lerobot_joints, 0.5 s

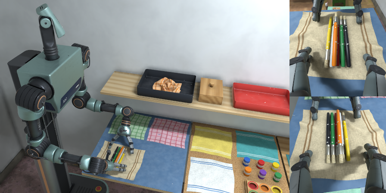R joints -14 -2 102 40 -84 -1, 357 -71 798, 8 67 -74, 100 -6 6, 126, tips 0 -75 145, 12 74 146, -12 74 146. L joints -9 -3 97 39 -90 -7, 363 64 797, -1 -67 -74, -100 7 -5, 126, tips 0 75 145, 12 -74 147, -12 -74 146. Torso joints 781. Base. Camera 753 -1011 1975, -18 80 -56, 97 24 2
{"right_j1.pos": -13.7, "right_j2.pos": -1.9, "right_j3.pos": 101.7, "right_j4.pos": 40.5, "right_j5.pos": -84.2, "right_j6.pos": -1.4, "right_grip.pos": 100, "right_thumb_x.pos": 0.0, "right_thumb_y.pos": -75.1, "right_thumb_z.pos": 145.4, "right_index_x.pos": 11.5, "right_index_y.pos": 74.2, "right_index_z.pos": 146.2, "right_middle_x.pos": -11.5, "right_middle_y.pos": 74.5, "right_middle_z.pos": 146.3, "left_j1.pos": -9.0, "left_j2.pos": -2.9, "left_j3.pos": 97.4, "left_j4.pos": 39.4, "left_j5.pos": -89.6, "left_j6.pos": -6.5, "left_grip.pos": 100, "left_thumb_x.pos": 0.0, "left_thumb_y.pos": 75.1, "left_thumb_z.pos": 145.0, "left_index_x.pos": 11.5, "left_index_y.pos": -73.9, "left_index_z.pos": 146.6, "left_middle_x.pos": -11.5, "left_middle_y.pos": -74.5, "left_middle_z.pos": 146.4, "t1.pos": 781.3, "forward.pos": 0.0, "left.pos": 0.0, "turn_left.pos": 0.0}

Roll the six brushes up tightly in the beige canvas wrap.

{"right_j1.pos": -19.9, "right_j2.pos": -1.9, "right_j3.pos": 106.4, "right_j4.pos": 40.6, "right_j5.pos": -84.1, "right_j6.pos": -4.2, "right_grip.pos": 100, "right_thumb_x.pos": 0.0, "right_thumb_y.pos": -75.4, "right_thumb_z.pos": 145.4, "right_index_x.pos": 11.5, "right_index_y.pos": 74.1, "right_index_z.pos": 146.3, "right_middle_x.pos": -11.5, "right_middle_y.pos": 74.3, "right_middle_z.pos": 146.4, "left_j1.pos": -17.9, "left_j2.pos": -2.6, "left_j3.pos": 104.6, "left_j4.pos": 39.9, "left_j5.pos": -86.6, "left_j6.pos": -6.4, "left_grip.pos": 100, "left_thumb_x.pos": 0.0, "left_thumb_y.pos": 75.7, "left_thumb_z.pos": 145.9, "left_index_x.pos": 11.5, "left_index_y.pos": -73.7, "left_index_z.pos": 146.8, "left_middle_x.pos": -11.5, "left_middle_y.pos": -73.7, "left_middle_z.pos": 146.8, "t1.pos": 780.9, "forward.pos": 0.0, "left.pos": 0.0, "turn_left.pos": 0.0}
